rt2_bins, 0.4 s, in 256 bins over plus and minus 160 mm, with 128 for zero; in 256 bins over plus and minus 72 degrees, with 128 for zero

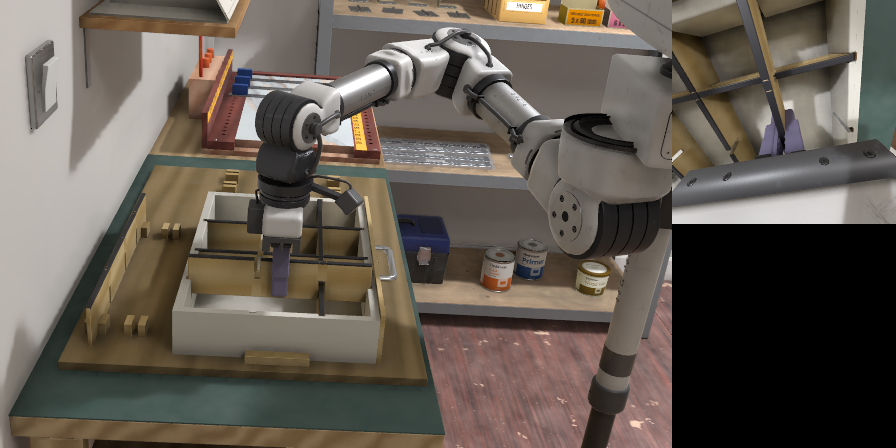R 631 -21 71, 0 0 -100, -6 100 0, 5. Base. Camera 555 953 602, 1 -91 -41, -100 -4 7

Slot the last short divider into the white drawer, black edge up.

0 128 128 101 128 128 128 255 128 128 128
